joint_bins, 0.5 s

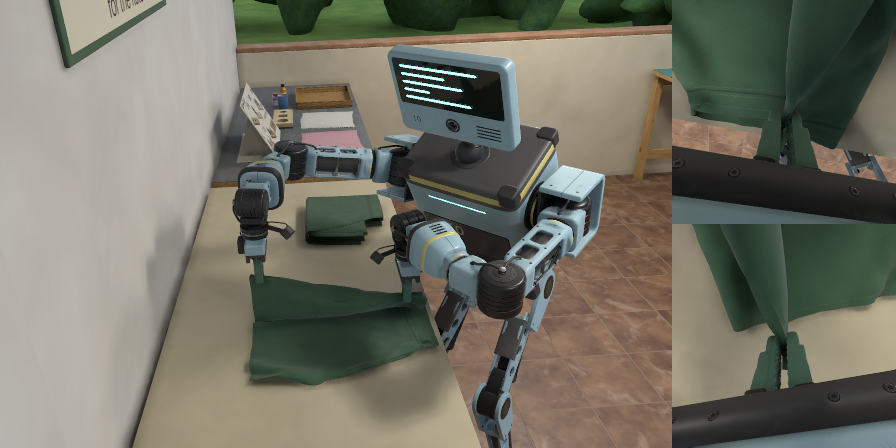R joints 132 43 -99 79 99 -91 -101, 595 -305 964, 0 0 -100, 69 72 0, 9. L joints 111 6 -87 116 83 -95 66, 323 -41 879, 0 0 -100, -70 -72 0, 8. Torso joints 380. Base. Camera 1388 723 1764, -65 -61 -46, -68 74 -3

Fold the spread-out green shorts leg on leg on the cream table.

128 129 128 129 128 128 128 10 128 127 128 128 128 128 128 20 128 169 171 128
